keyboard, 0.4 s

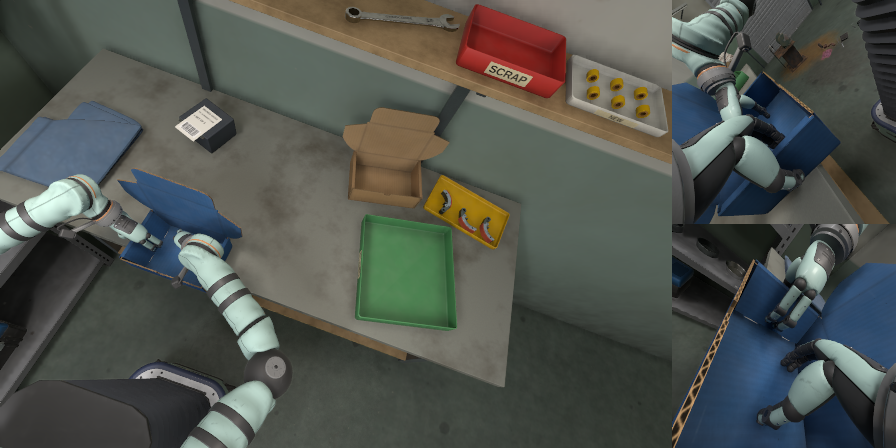R -264 893 299, 0 100 1, -68 -1 73, 62, tips 11 2 104, 18 77 105, 4 77 105. L -377 876 308, -2 100 1, -95 -2 32, 32, tips 13 -18 104, 18 -62 105, 3 -65 105. Base. Camera 1757, 13 90 41, 99 -15 0

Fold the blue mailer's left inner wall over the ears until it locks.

R> thumb 1 0 0 middle -1 -1 0 L> a3 f2 w1 j1 x24 thumb 0 -7 -2 index 0 5 -1 middle 0 4 -1
